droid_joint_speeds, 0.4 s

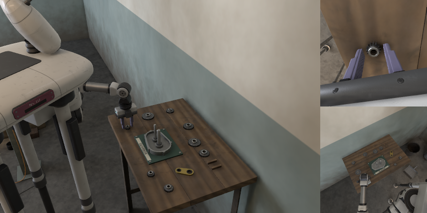R joints -64 86 99 129 99 86 56, 604 -6 22, -1 0 -100, 84 -54 -1, 38. Torso joints 670. Base. Camera -413 -872 976, 71 45 -53, 52 -85 -3

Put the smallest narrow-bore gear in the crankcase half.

[0.00, 0.00, 0.00, 0.00, 0.00, 0.00, 0.00, 1.00, 0.000, 0.000, 0.000, 0.000]
